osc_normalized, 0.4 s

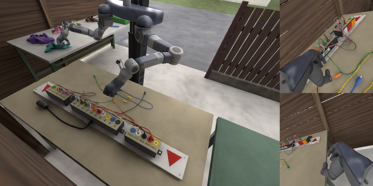R 397 -430 922, 8 82 -57, 100 -9 0, 11, tips 18 28 106, 18 65 108, 7 43 75, -10 41 66, -22 39 59. L 500 310 883, -3 -18 -98, -97 24 -2, 11, tips 18 -28 106, 17 -66 108, 6 -43 74, -10 -40 66, -21 -39 60. Base. Camera 866 806 1482, -58 -43 -70, -64 77 6

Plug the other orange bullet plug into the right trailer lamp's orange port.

[0.000, 0.000, 0.000, 0.000, 0.000, 0.000, 0.76, 0.000, 0.000, 0.000, 0.000, 0.000, 0.000, 0.000, 0.000, 0.000, 0.000, 0.000, 0.000, 0.000, 0.000, 0.000, -0.143, -0.001, -0.304, -0.373, 0.141, -0.187, 0.77, 0.000, 0.000, 0.000, 0.000, 0.000, 0.000, 0.000, 0.000, 0.000, 0.000, 0.000, 0.000, 0.000, 0.000, 0.000, 0.000, 0.000, 0.000]
